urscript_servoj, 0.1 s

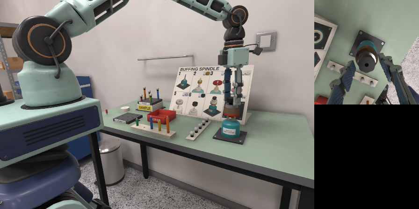R joints 4 52 -42 80 37 61 170, 543 -288 161, 1 -1 -100, -68 -73 0, 58. Torso joints 378. Base. Camera -117 -495 328, 72 65 -26, 65 -75 -7
servoj([0.0690, 0.9124, -0.7315, 1.3966, 0.6426, 1.0641, 2.9749])
rq_move(148)
set_torso([0.378])
set_base([0.000, 0.000, 0.0000])

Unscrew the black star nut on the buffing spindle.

rq_move(222)
